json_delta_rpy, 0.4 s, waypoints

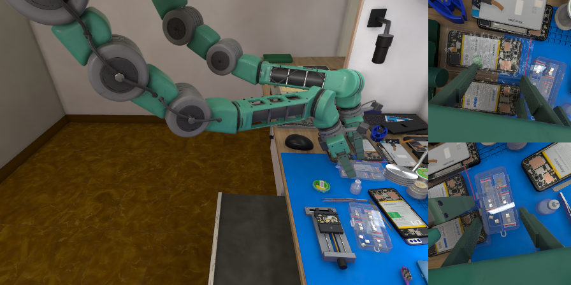R 615 43 24, 52 0 -86, -1 -100 0, 77. L 663 142 29, 36 2 -93, 0 -100 -3, 88. Base. Camera 336 -658 552, -17 81 -55, 98 18 -4

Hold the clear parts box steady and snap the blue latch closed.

{"right": {"rotation": {"roll": 0.0, "pitch": 0.2, "yaw": 0.8}, "grip": 0.75}, "left": {"position": {"x": 0.0, "y": 0.0, "z": 2.0}}, "base": {"forward": 0.5, "left": -0.3, "turn_left": 0.0}}
